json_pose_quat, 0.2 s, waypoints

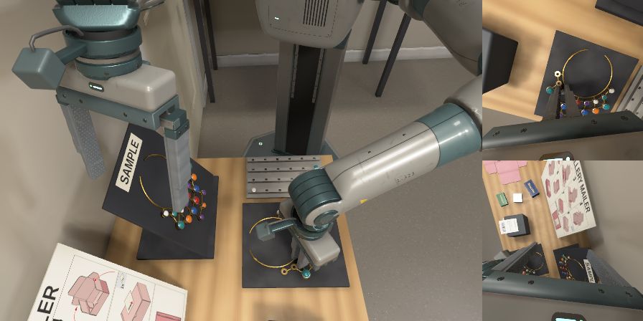R 809 -30 352, 25 0 -97, 0 -100 0, 128. L 692 197 18, 0 0 -100, -65 -76 0, 11. Base. Camera 961 211 697, -55 -28 -79, -40 91 -5
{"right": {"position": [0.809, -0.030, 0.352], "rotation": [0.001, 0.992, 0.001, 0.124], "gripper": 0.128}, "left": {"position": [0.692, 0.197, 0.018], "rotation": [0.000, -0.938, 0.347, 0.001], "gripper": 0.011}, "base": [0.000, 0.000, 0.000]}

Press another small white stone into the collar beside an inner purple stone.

{"left": {"position": [0.692, 0.197, 0.021], "rotation": [0.000, -0.938, 0.347, 0.000], "gripper": 0.000}}
